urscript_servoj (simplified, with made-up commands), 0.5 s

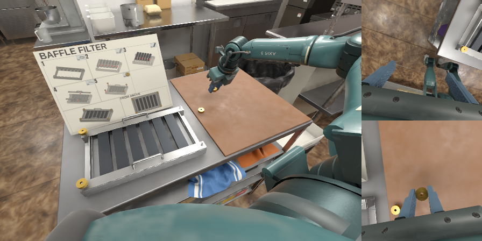R joints 100 69 -115 84 -91 56 17, 537 -462 78, 34 -1 -94, -1 -100 0, 25. L joints 102 70 -80 126 -73 105 -121, 337 277 239, 0 1 -100, 0 -100 -1, 110. Torso joints 409. Base. Head -30 46. Camera 99 -40 488, 60 -35 -72, -50 -87 0
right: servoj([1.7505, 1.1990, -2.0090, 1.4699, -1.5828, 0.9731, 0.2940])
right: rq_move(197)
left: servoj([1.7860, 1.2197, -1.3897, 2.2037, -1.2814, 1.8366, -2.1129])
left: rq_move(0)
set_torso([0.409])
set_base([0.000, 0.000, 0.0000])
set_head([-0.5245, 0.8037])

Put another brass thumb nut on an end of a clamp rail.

right: servoj([1.7611, 1.1962, -2.0008, 1.5716, -1.6359, 0.9882, 0.3741])
right: rq_move(254)
